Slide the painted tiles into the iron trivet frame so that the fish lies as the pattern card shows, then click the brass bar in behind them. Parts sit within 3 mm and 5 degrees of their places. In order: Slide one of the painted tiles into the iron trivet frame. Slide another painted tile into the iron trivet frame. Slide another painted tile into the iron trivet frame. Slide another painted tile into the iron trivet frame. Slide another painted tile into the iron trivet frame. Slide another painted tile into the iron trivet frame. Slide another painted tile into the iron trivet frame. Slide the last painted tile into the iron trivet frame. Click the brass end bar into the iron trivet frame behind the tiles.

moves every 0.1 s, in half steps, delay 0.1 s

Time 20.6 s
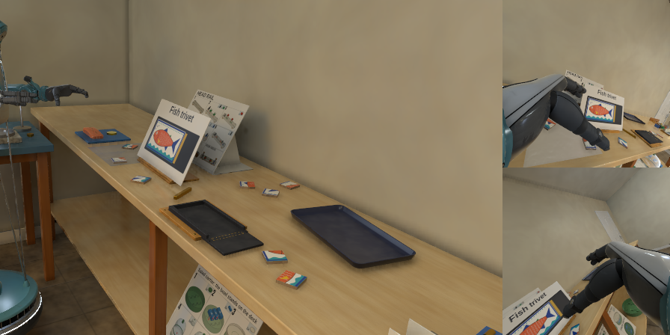C517 R331567610578512562562467429096t515488623i521606624m504606625e208583598 L321584726566525429425531441096t515512623i521394624m504394625e201584762

hold
R502502500498500502500
R505506497491498505500
R511510494482494511500
R519518487469492517500
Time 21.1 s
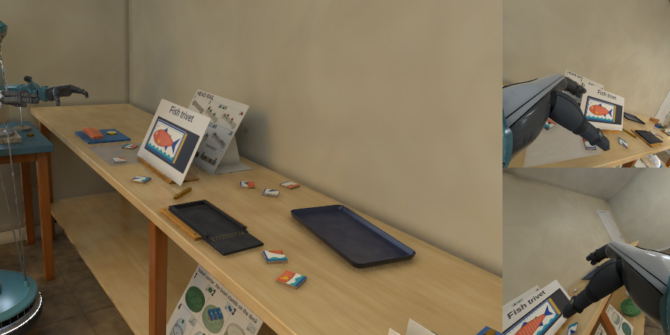C517 R331568610577517562564465431096t515488623i521606624m504606625e208583597 L321584727566525429425531441096t515512623i521394624m504394625e201584762

R526522478457490523500e534488435
R529522464446490527500e544480423
R529516448438492532500e552470414
R528506432431494532500e559458409
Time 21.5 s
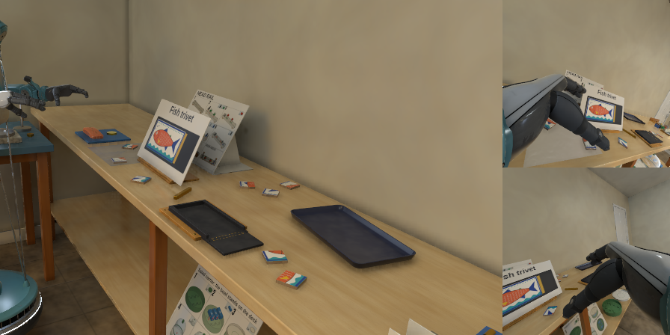C517 R336573605568545558573458446096t515488623i521606624m504606625e215580584 L321584726566525429425531441096t515512623i521394624m504394625e201584762

R526492419427498532500e562448412
R522476412428502530500e563440418
R516458409432506527500e560436427
R511446415439508524500e556434437
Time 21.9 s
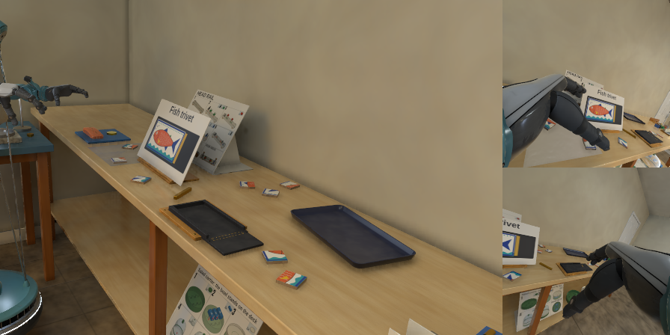C517 R341572585550584520585455474096t515488623i521606624m504606625e228570565 L321584726566525429425531441096t515512623i521394624m504394625e201584762

R505440426447510521500e550436450
R502444441457510515500e539444462
R499454457468508511500e527458474
R499470473481506507500
